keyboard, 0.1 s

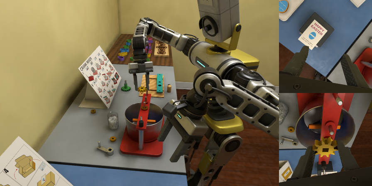R 12 465 823, 8 94 -35, 98 -1 19, 44. L 79 403 383, -37 93 -8, -37 -7 93, 64. Base. Camera 705, 0 52 86, 100 0 0

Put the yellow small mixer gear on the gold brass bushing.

R> d1 f5 s9 q1 x10
